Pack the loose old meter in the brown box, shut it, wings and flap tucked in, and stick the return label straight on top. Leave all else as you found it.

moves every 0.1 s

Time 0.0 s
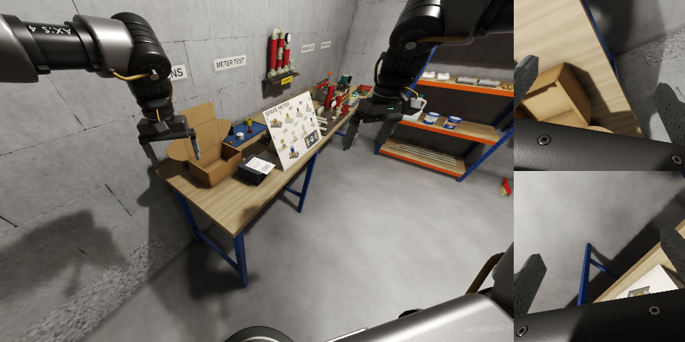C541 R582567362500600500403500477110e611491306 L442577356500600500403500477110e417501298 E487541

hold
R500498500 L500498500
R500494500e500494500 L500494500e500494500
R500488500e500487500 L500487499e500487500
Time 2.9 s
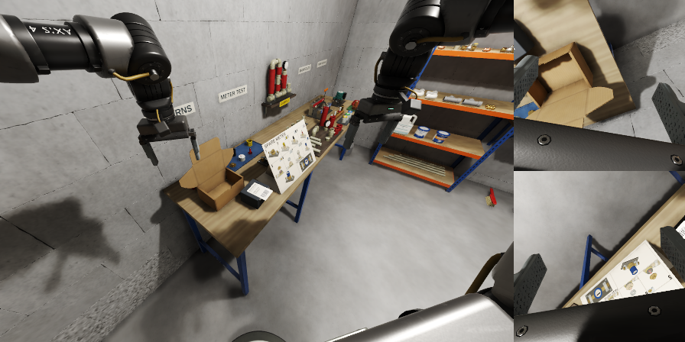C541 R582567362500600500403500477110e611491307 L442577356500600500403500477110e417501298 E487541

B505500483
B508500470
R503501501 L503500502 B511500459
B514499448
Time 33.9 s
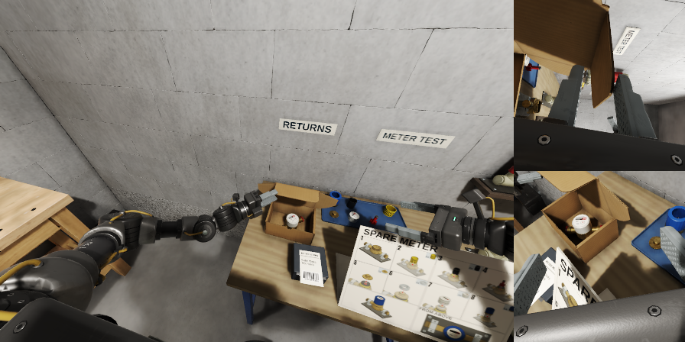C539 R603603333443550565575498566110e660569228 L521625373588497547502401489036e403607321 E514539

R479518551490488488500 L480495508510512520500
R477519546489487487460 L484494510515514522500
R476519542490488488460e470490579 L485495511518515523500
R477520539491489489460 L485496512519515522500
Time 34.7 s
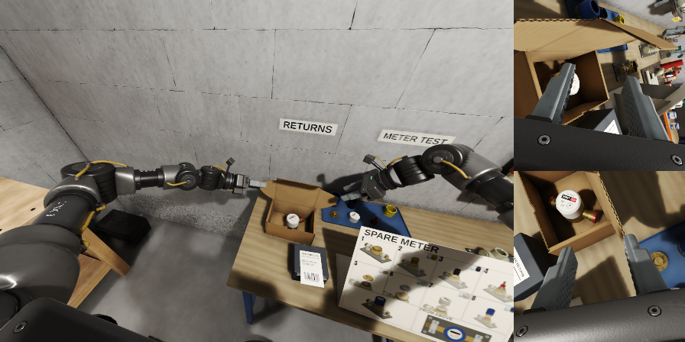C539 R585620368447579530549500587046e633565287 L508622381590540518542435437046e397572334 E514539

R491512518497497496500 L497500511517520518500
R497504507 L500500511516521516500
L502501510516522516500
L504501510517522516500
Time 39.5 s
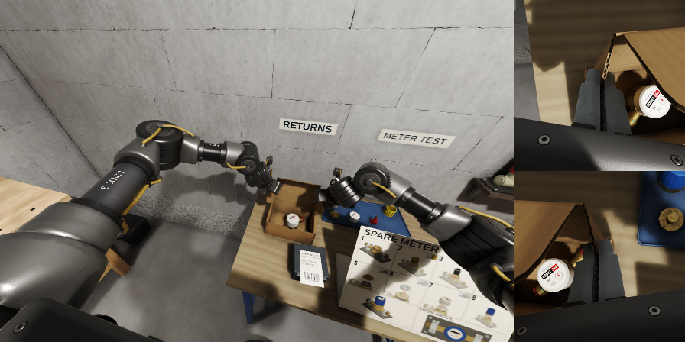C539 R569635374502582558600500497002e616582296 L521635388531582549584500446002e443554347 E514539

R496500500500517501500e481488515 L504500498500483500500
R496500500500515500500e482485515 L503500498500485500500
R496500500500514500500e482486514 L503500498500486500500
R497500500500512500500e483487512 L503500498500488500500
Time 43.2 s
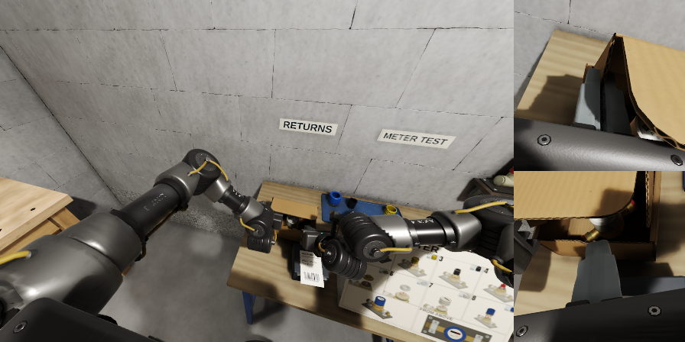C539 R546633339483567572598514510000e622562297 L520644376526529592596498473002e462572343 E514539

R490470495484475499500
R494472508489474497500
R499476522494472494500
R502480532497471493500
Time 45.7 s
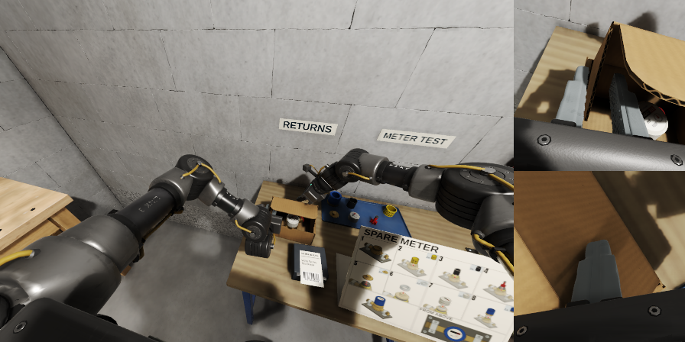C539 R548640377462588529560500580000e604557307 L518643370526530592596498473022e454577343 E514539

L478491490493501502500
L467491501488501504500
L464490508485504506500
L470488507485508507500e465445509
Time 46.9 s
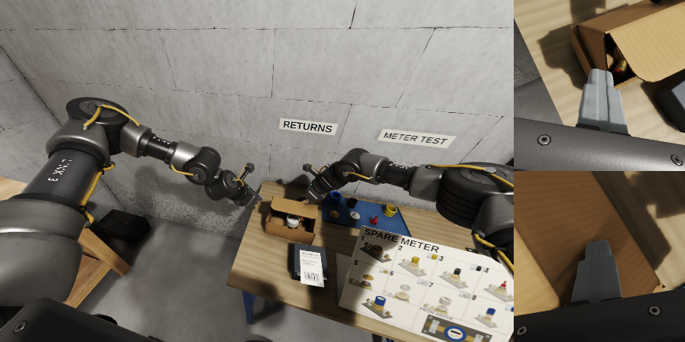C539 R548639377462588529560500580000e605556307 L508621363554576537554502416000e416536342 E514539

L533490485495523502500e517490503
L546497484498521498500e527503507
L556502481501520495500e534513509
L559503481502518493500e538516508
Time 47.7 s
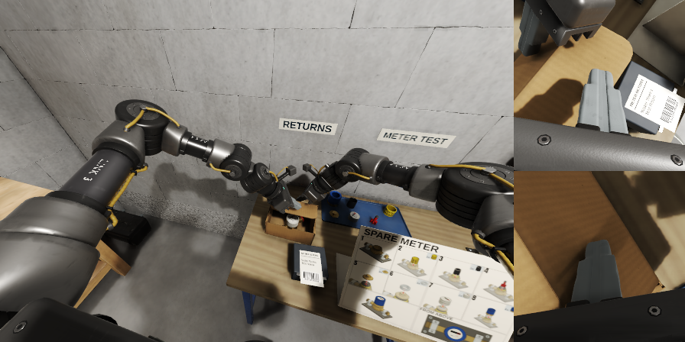C539 R547639377462588528560500580000e604556307 L540620352570571509513500401000e435542346 E514539

L498500500
hold
hold
L500507499
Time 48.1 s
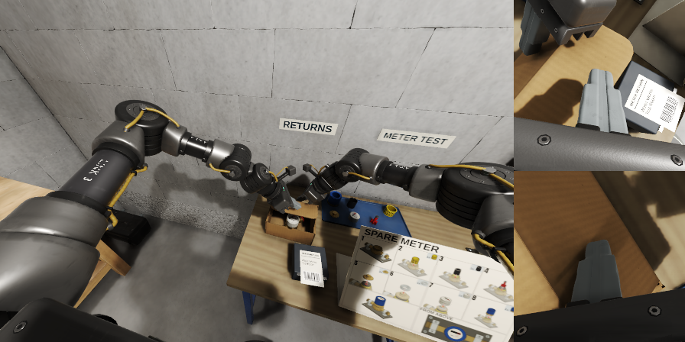C539 R548639377462588528560500580000e605556307 L540620352570571510513500401000e436542346 E514539

L499517497
L498522497500499499500
L498521497501497499500
R500501499 L498519498501496498500
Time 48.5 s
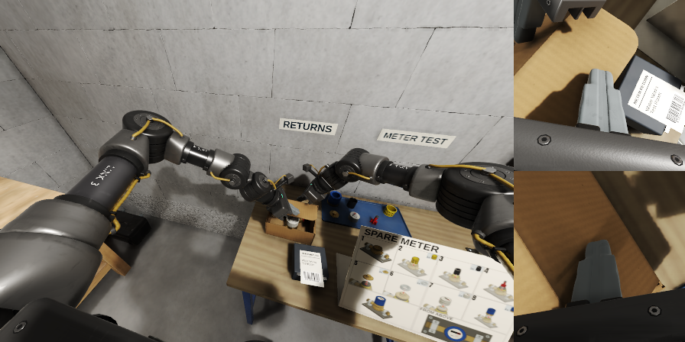C539 R548639377462588528560500580000e605556307 L540628351571570511516500401000e436549347 E514539

L500517498501495497500
R500501499 L500516501500494496500
L501514503500494496500
R500500499 L501513505501494497500
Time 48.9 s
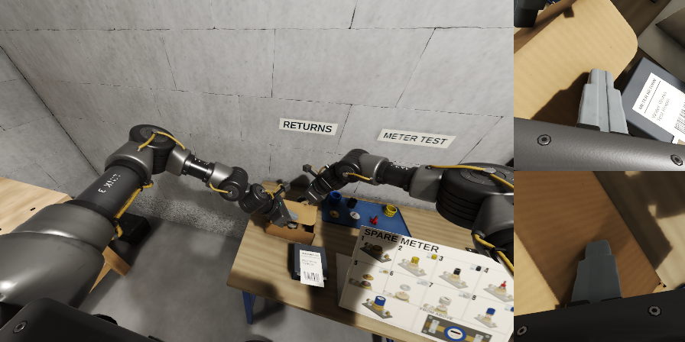C539 R548640377462588528560500580000e605557307 L540635351573566517523500403000e434558347 E514539

L502512506501494497500
R500500499 L502511507501495497500
L502509507501495497500
R499501499 L502508507501495498500
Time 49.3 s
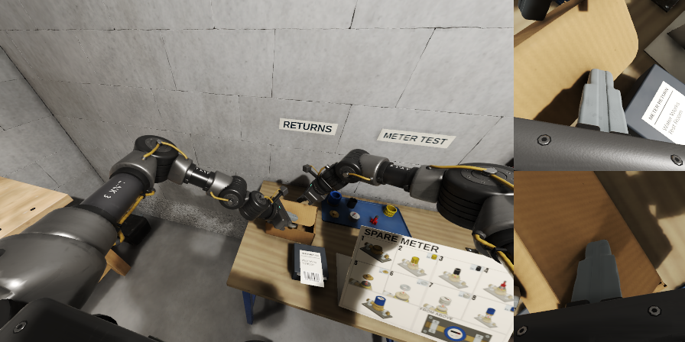C539 R548640376462588529560500580000e605557307 L541640354574562524531500405000e434564346 E514539

L502507508501495498500
R499501499 L502507508501495498500e503508499
R499501499 L502506508501496497500e503507499
R499502498 L502505507501496497500e502507499
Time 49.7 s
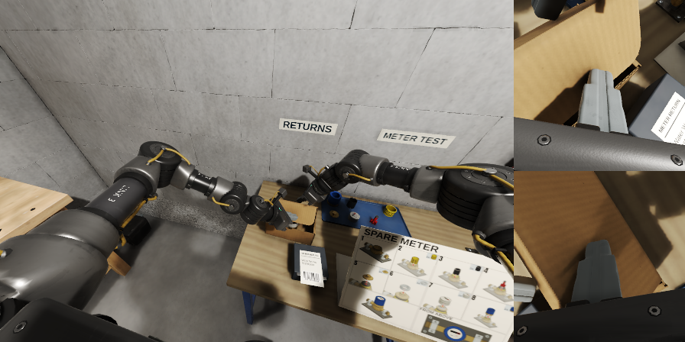C539 R548640376462588529560500580000e605557307 L541643357575559530537500407000e435568346 E514539

L502504506501496498500e500510498
R499503497 L502504504501496498500e501510498
R498504495 L501505501501496498500
R498505494 L500506499501497499500
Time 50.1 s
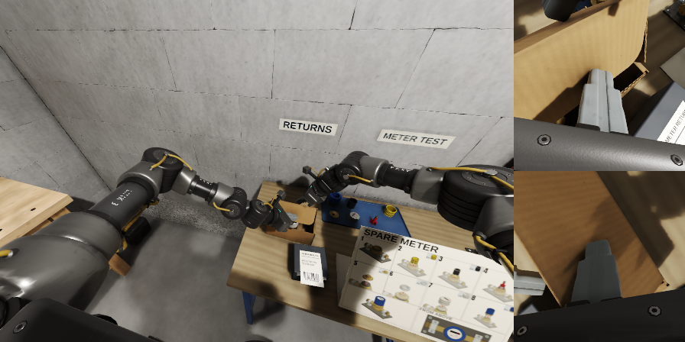C539 R548641375462588529561500580000e606558306 L542645358575557535543500409000e435573345 E514539

R497505494 L500505499501497499500
R498505494 L500504499
L500501500500499499500
L500499501
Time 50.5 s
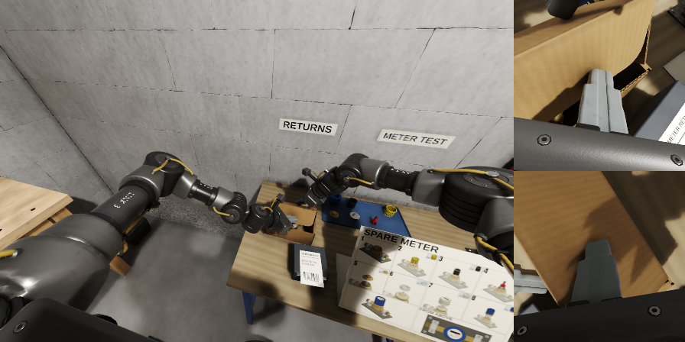C539 R547642374462588529561499580000e607558306 L542647358574556537545500411000e435575344 E514539

hold
hold
R498503496 L500499501
R497505494 L500500500501499499500
R497508492 L499502498501498499500
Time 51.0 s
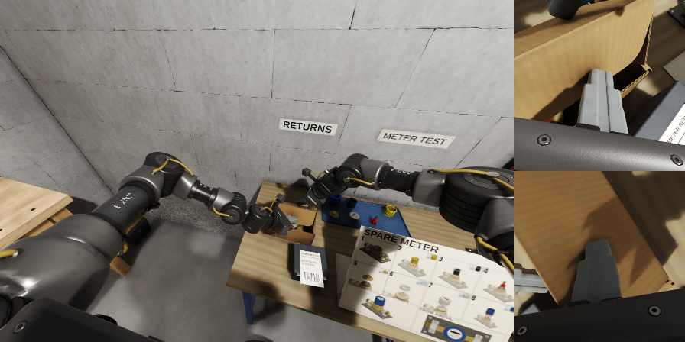C539 R547642374462588529561499580000e607558306 L542647357574555538545500411000e435576344 E514539

R497509492 L499503498
R498509492 L500503498
R498509493 L500503498
R498510493 L500503497
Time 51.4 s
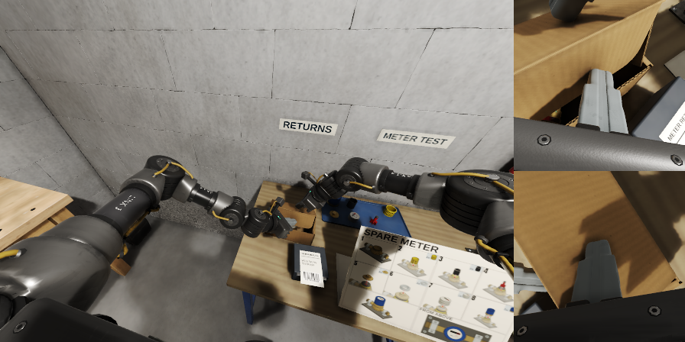C539 R546645372462588529561499579000e608560305 L541649356574555539546500411000e435578343 E514539

R498509493 L500502497
R498510494 L499503497
R498510494 L499503497
R498510495 L497498491
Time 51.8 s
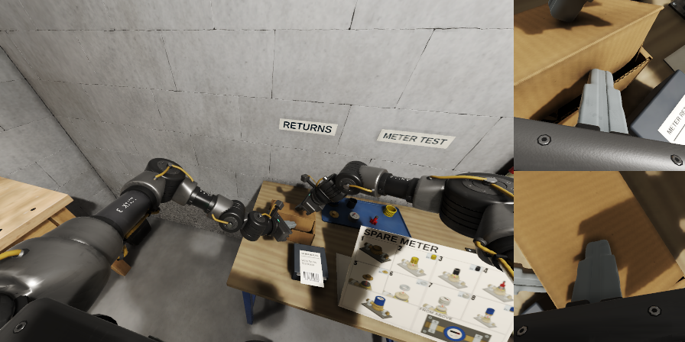C539 R546647370462588529561499580000e608561305 L541652354574555539546500411000e435580343 E514539

R499509496 L495490482501500499540
R499508496 L494485474498497496500
R499507497 L494485468493494492500
R499509496 L496486466488490487500e488523491
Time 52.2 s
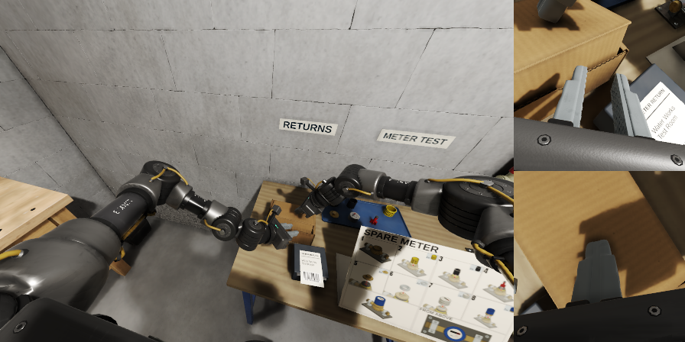C539 R545650369462588529560500580000e608563305 L538646344575552540550494414032e430583342 E514539

R499509496 L498487464484487483500e490534486
R499510497 L499487464483485481500
R499510497 L499486464482485480500
R499510497 L498486464482485480500
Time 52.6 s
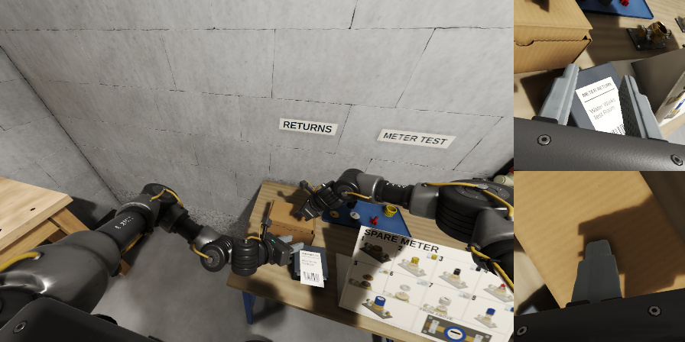C539 R545654368462588529560500580000e608566305 L537640327579541545560455434040e427606330 E514539

R499509498 L498486465483484480500
R499508498 L498489466483484481500
R500506499 L498493468482484481500e511565432
R500506499 L498500473482486480500e505550437
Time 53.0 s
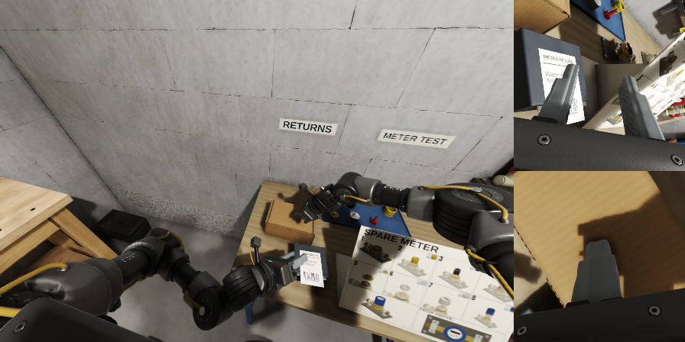C539 R545656367462588529560500580000e607568305 L537636314579534552557428460040e430627311 E514539

R500505499 L499507476482489478500e498530455
R500504499 L501513480481492477500e494515474
L502518483481493477500e494509482
L502522485481494477500
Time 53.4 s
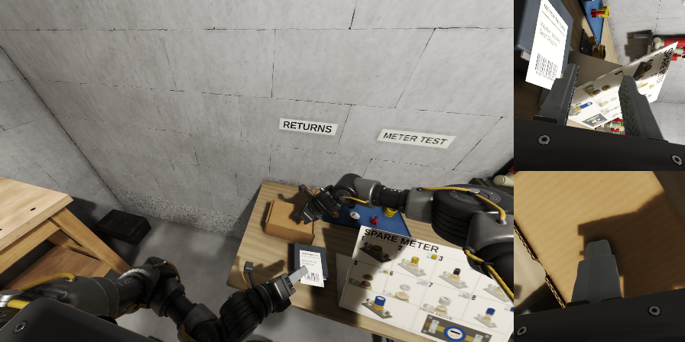C539 R545657367462588529560500580000e607568305 L537641306581523555533406490040e428636297 E514539

L502522486481494477500
L501524488484495481500
L501526491488497487500
L501529495493498493500
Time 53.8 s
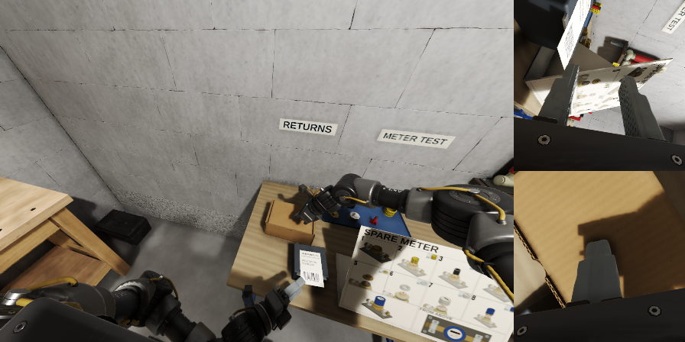C539 R545657367462588529560500580000e607568305 L537651300582513556505401515040e427640289 E514539

L501531498e503503494
L500523500
L500510501500500500500
hold
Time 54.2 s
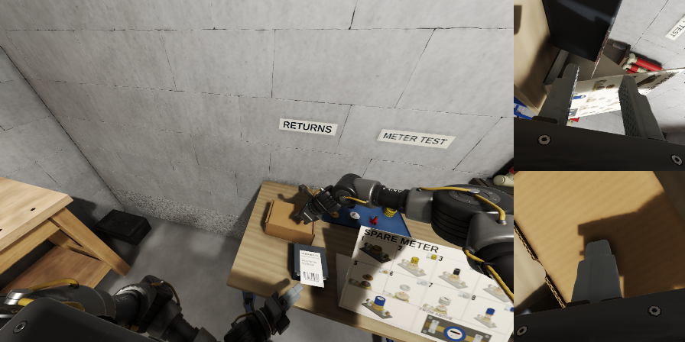C539 R545657367462588528560500580000e607568305 L537661300581512557503401517040e428641287 E514539

hold
hold
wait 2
L499500501
hold
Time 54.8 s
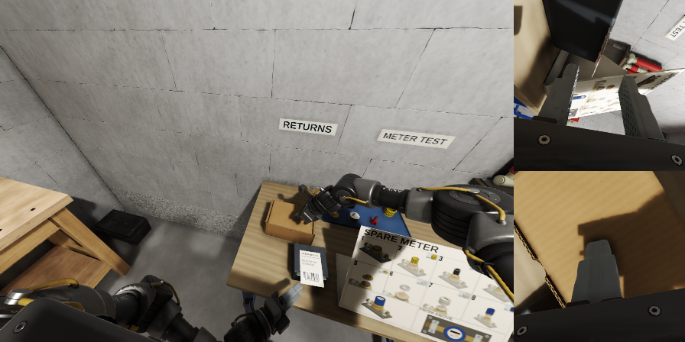C539 R545657367462588529560500580000e607568305 L537661300581512557503401517040e427641287 E514539

hold
L502500501
L511501507
L520502512
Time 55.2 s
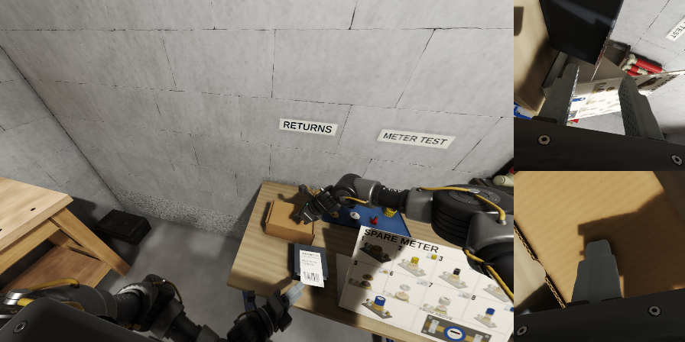C539 R545657367462588529560500580000e607568305 L540661302581512557503401517040e429641288 E514539

L519502512
L513501508
L509501506
L509501506500500500460
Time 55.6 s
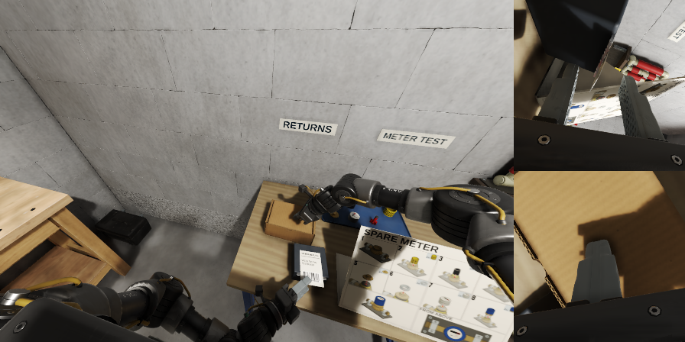C539 R545657367462588529560500580000e607568305 L546662306581512557503401517040e434640289 E514539

hold
L502500502
L500500500
hold
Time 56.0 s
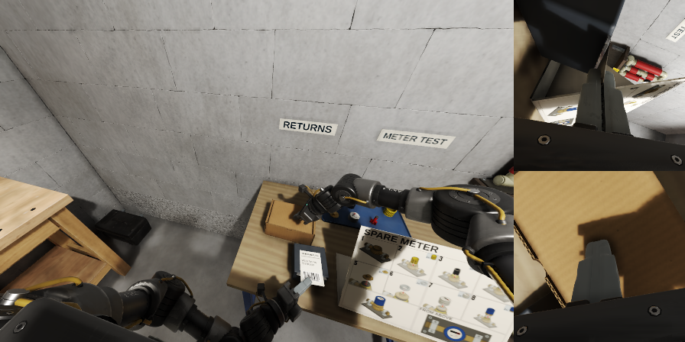C539 R545657367462588529560500580000e607568305 L547661307581511557502401516000e436640290 E514539

hold
R501500501 L500502498
R501490501 L499495493
R501478501 L498487487e499501499
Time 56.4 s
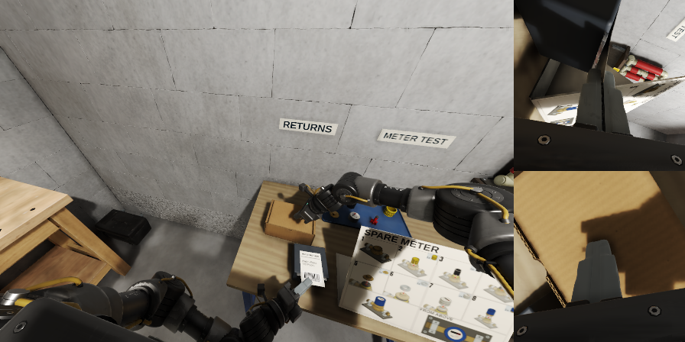C539 R545655367462588528560500580000e607567304 L547659304581512557503401517000e435640289 E514539

R501472504 L496481483
R502473507 L497477486
R504478514 L498472492
R506481520500501500500 L500467500
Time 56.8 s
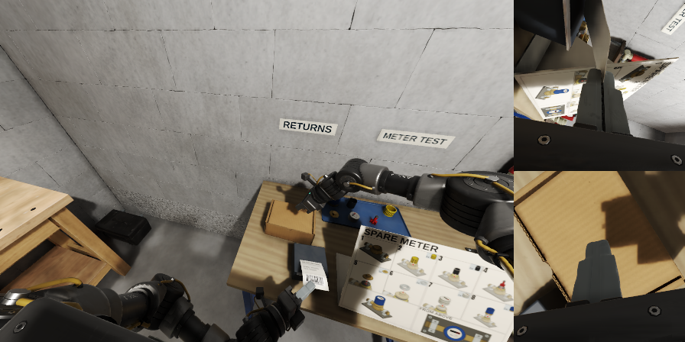C539 R546644372462588529560500580000e608560306 L546649301581512557503401517000e435641289 E514539

R507483522 L500464510e502494513
R507484520500501500500 L499465519500501500500e500489523
R504490512 L495476531499502500500e490480537
L490488543498504500500e478470549
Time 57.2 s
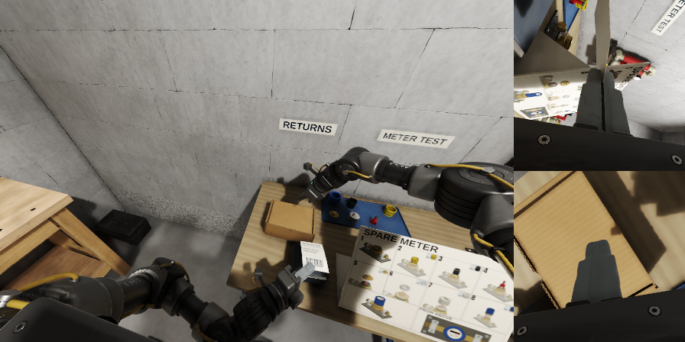C539 R549639379463588529561500579000e604557307 L544636311583513555504402518000e434636298 E514539

L488496551497505500500e471460554
L487500556497505501500e469454552
L486501556497505501500e471451545
L486501554497505501500e474453537
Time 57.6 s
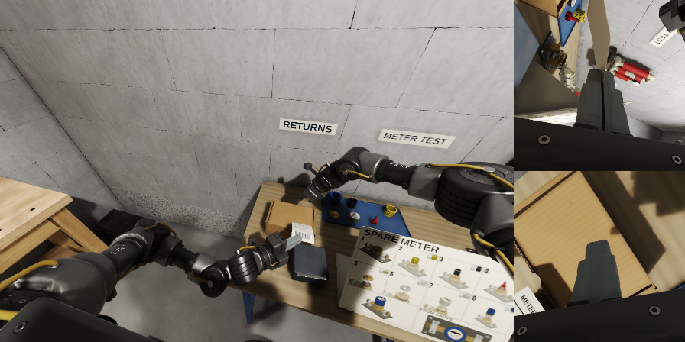C539 R549639378463588529561500579000e604556307 L539636334586516548506403522000e422618319 E514539

L487502553497505501500e479456530
L489504551497505501500e485463523
L495507542e495477514
L500510535
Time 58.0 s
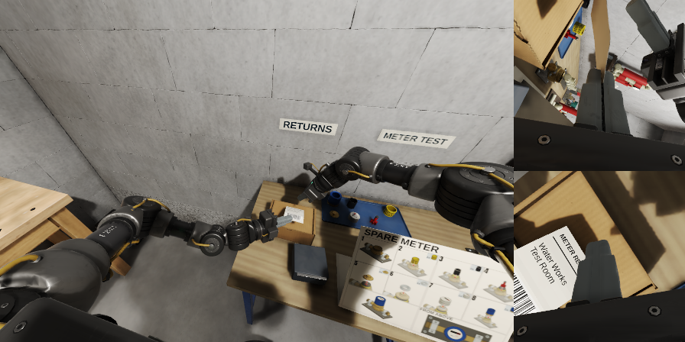C539 R549639378463588529561500579000e604556307 L536638354588518543508403524000e415603329 E514539

L505513527
L506513522
L505508513
L502503504
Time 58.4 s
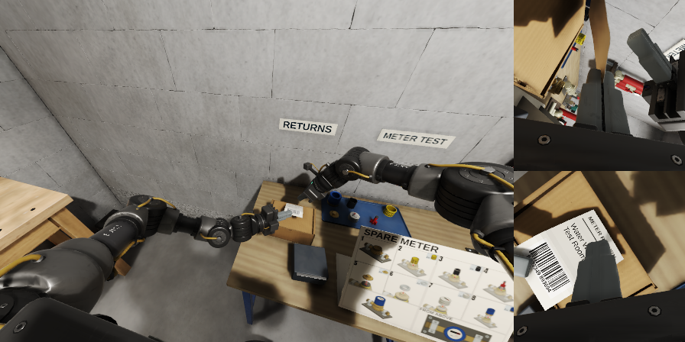C539 R549639378463588529561500579000e604556307 L537643362588518543508403524000e419603330 E514539

hold
hold
hold
hold
R494508502 L499504500
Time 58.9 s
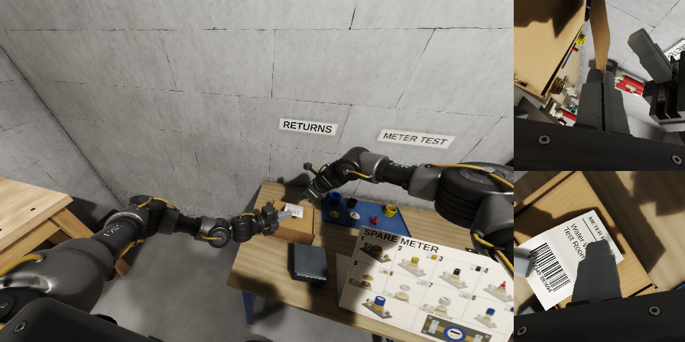C539 R549639378463588529561500579000e604557307 L537643362588518543508403524000e419603330 E514539

R487517505500499500500 L498507500
R484520506 L497508499
R484520506500499500500 L497508500500499500500
R485519505 L498508499
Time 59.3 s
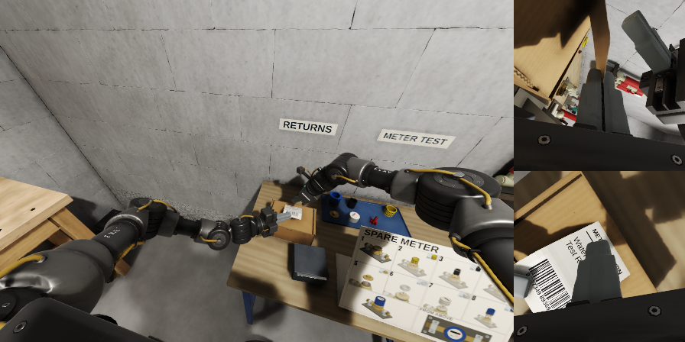C539 R543647381462588528560500580000e597562309 L536646362588518544508403524000e419605329 E514539

R486519504500499500500 L499507499
R492514503
R497510501 L500501500
R500508501 L501501501
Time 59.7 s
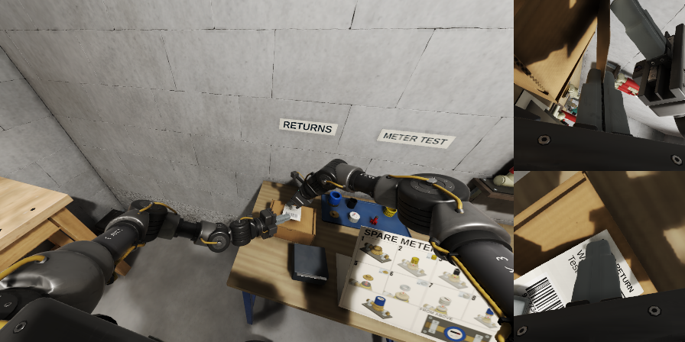C539 R539653382462588528560500580000e591567311 L536648362588518544508403524000e420606328 E514539

R500509500 L501501502
R500509499 L501501502
R500508500 L501501502
hold
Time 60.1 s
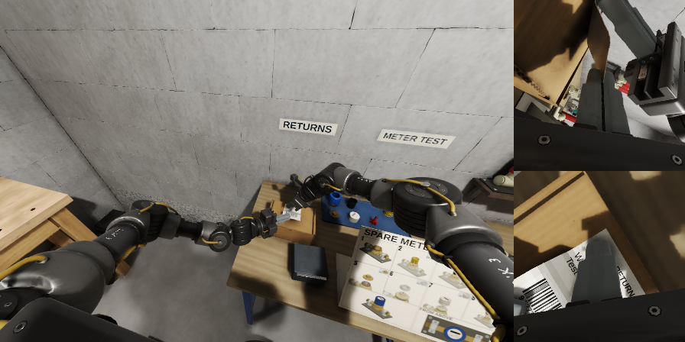C539 R539656382462588528560501580000e590569311 L536649363588518544508403524000e420606328 E514539

R501503500 L500499500
hold
hold
hold
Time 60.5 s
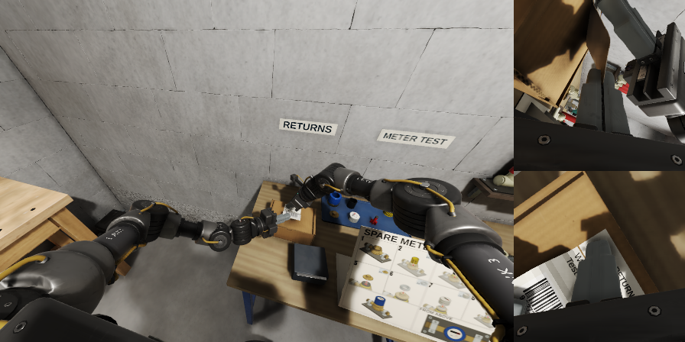C539 R539657382462588528560500580000e590569311 L536649363588518544508403524000e420606328 E514539

L500499499500500500514
hold
hold
hold
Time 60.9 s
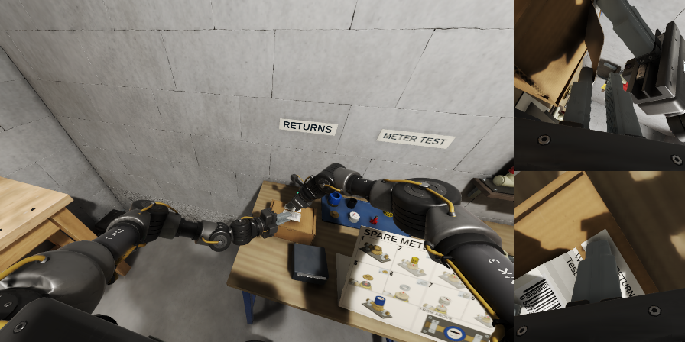C539 R539657382462588528560500580000e590570311 L537649363588518544508403525014e420606328 E514539

L500500500
L497499493
L495498484
L494497480e492501497
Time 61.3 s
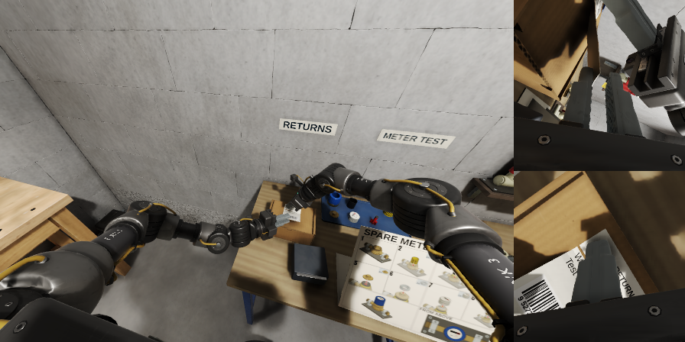C539 R539657382462588528560500580000e590569311 L535648360588518544508403524014e418607327 E514539

L492494480500500500540e490500497
L482482483500500500540e477491498
R500501500 L470469485500500500540e465482499
R500496498 L463463488501501500540e458474499
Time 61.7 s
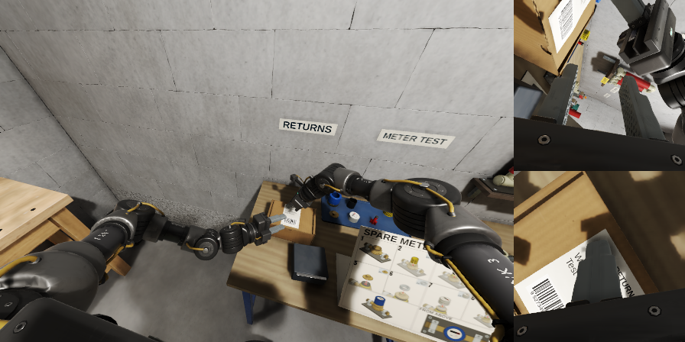C539 R539656382462588528560500580000e590569311 L525638351588519544508403524056e404600326 E514539

R500491495 L462465490504502502531e458471497
R504492486 L463471494512506508500
R507499476 L464477497519510513500
R506507482 L464481499521512515500
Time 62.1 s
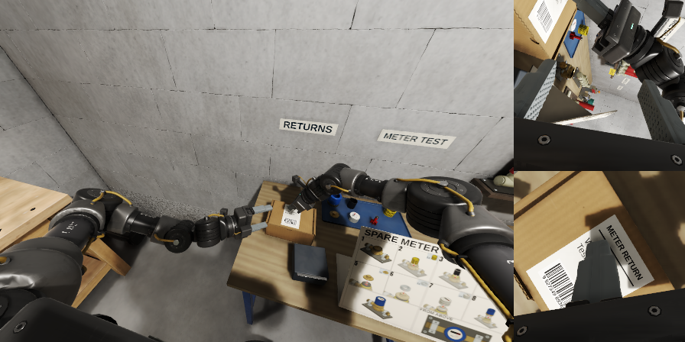C539 R540655376462588528560500580000e598567309 L512628349589521541520402508079e392589325 E514539

R502511493 L463483501522513516500
R499509499 L462485502522513516500
R499503501 L461485503522512515500
L463486502521512515500
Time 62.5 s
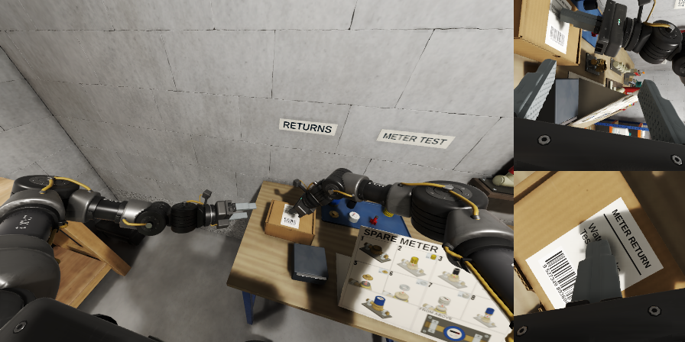C539 R541657375462588528560500580000e599569308 L495621349589530533540413472079e377573319 E514539

R500502500 L463485502522512516500e472466479
R499497499 L463485503522512516500
R498492496 L465486503520511515500
R496492488 L478491502512507509500
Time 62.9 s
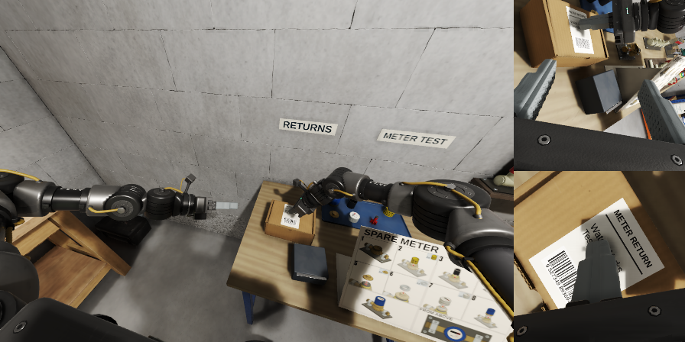C539 R540656374462588528560500580000e599568308 L479615350586541529550438440079e365560309 E514539

R494498480 L492496500504503503500
R496506484e506501498
R500511494 L502500501500500500500
R500509500
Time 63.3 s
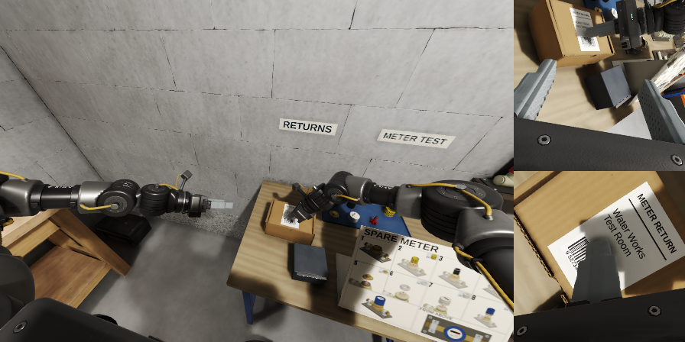C539 R539657368462588528560500580000e602568307 L477613350586542528550442436079e364559307 E514539

hold
hold
R499502500
R499497499
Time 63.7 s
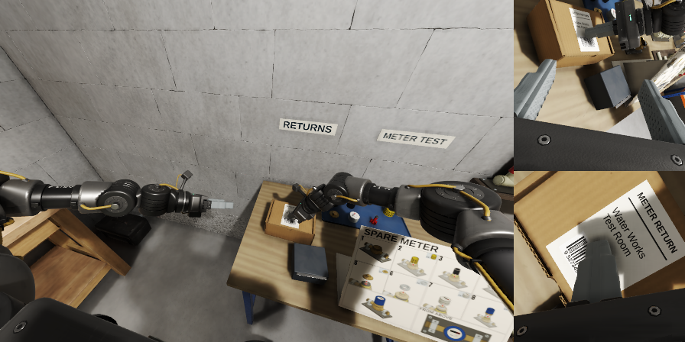C539 R539657368462588528560500580000e602568307 L477614350586542529550442436079e364559308 E514539

R498492496
R496492488
R494498479
R496506484
